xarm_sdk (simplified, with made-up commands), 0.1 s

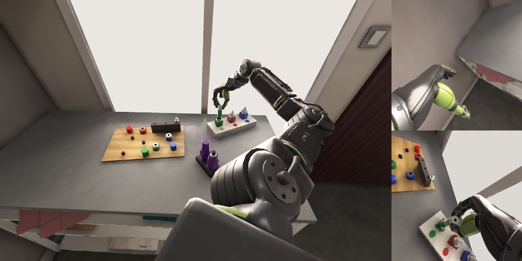R 257 -716 156, -2 2 -100, 96 -29 -3, 15, tips 15 31 124, 24 61 126, 6 61 125, -10 41 59, -22 40 54. L 580 111 231, 0 0 -100, -100 0 0, 96, tips 15 12 123, 21 -106 124, 4 -106 125, -13 -107 122, -28 -104 102. Base. Head -63 41. Camera 60 -78 574, 35 -67 -66, -89 -46 0
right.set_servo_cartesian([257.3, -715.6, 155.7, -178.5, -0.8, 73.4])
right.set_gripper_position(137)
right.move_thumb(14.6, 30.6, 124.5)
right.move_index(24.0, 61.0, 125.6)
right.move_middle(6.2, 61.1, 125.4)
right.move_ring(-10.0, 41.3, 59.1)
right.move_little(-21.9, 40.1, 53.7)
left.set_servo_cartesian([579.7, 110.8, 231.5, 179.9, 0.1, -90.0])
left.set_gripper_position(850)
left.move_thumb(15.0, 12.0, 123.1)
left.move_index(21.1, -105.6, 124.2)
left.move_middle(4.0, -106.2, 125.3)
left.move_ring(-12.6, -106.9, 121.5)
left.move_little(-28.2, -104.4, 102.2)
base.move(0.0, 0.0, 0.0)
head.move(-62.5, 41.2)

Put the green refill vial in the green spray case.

right.set_servo_cartesian([256.9, -716.1, 155.2, -178.8, -1.2, 73.4])
right.set_gripper_position(7)
right.move_thumb(15.2, 37.1, 122.9)
right.move_index(23.5, 57.7, 124.7)
right.move_middle(6.0, 58.4, 124.8)
right.move_ring(-10.1, 41.4, 58.9)
right.move_little(-21.6, 40.1, 53.7)
left.set_servo_cartesian([579.6, 110.6, 231.5, 179.9, 0.0, -90.0])
head.move(-62.4, 41.2)
